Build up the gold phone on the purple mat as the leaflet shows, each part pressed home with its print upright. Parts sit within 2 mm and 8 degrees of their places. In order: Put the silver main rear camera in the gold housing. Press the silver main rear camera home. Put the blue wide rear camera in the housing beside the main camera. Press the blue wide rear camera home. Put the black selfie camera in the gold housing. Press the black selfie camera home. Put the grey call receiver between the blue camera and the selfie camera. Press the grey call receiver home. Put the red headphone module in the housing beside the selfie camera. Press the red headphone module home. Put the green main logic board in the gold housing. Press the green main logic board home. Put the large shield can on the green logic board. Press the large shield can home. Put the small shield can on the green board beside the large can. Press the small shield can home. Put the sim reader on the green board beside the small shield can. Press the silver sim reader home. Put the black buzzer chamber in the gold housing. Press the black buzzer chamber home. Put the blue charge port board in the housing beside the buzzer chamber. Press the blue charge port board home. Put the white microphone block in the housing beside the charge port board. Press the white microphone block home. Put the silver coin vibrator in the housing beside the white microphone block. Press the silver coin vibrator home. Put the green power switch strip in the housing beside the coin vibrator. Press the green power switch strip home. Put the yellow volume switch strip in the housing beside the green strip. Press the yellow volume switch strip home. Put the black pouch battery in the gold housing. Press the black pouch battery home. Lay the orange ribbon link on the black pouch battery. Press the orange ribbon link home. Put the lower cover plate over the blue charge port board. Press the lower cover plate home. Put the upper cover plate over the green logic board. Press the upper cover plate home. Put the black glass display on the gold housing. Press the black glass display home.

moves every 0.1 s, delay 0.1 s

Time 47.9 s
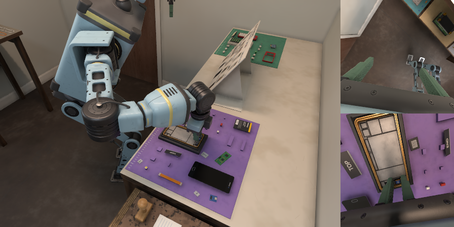C543 R531666397505600508545491589018e457609362 L504624614500600501501501400110e439588650

R499504499
R500508499
R500510500
R500514500
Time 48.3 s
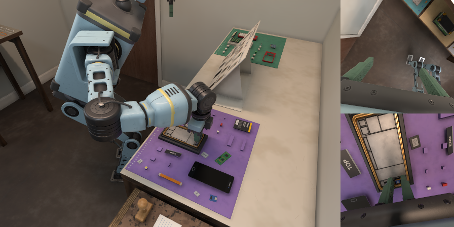C543 R531667397504600507545492589018e458609362 L504624614500600501501501400110e439588650

R500514500
hold
hold
R500516500
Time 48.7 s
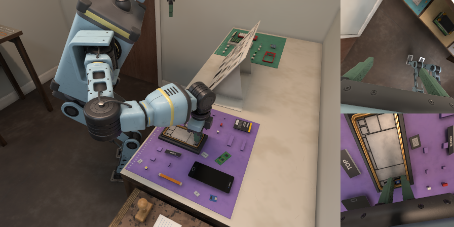C543 R531667397505600506545492589019e458609362 L504624614500600501501501400110e439588650

R500518500
hold
hold
R500504500
R501492500501500501500
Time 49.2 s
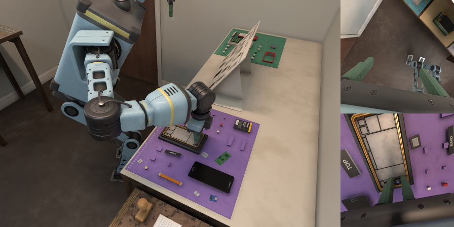C543 R531668397505600506545493589019e458609362 L504624614500600501501501400110e439588650

R503488504500500501500
R505490509498500501500
R507493510496500502500
R507495509496500502500
